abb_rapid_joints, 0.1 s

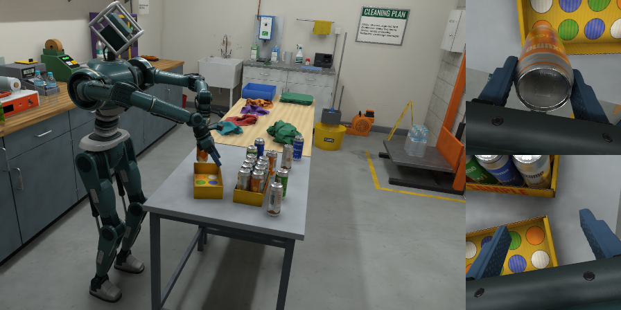R joints 102 29 -122 78 -92 39 31, 648 -156 1018, 49 17 -85, 37 -93 3, 80. L joints 86 14 -89 78 -93 89 72, 504 23 1028, 0 -1 -100, 14 -99 1, 57. Torso joints 486. Base. Camera 1101 -1555 1659, -25 89 -39, 95 29 7
T_ROB_R: MoveAbsJ [101.6,29.3,-121.9,77.8,-92.1,39.2,31.5], vmax, fine, tool0;
T_ROB_R: g_MoveTo 79.6;
T_ROB_L: MoveAbsJ [86.5,14.3,-89.3,78.4,-93.1,88.7,72.3], vmax, fine, tool0;
T_ROB_L: g_MoveTo 57.5;
Set_torso [485.7];
Set_base [0.0,0.0,0.0];

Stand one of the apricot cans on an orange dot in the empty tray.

T_ROB_R: MoveAbsJ [101.7,29.3,-122.0,77.8,-92.2,39.2,31.5], vmax, fine, tool0;
T_ROB_L: MoveAbsJ [85.5,14.7,-89.9,79.2,-93.9,87.7,72.8], vmax, fine, tool0;
T_ROB_L: g_MoveTo 47.8;
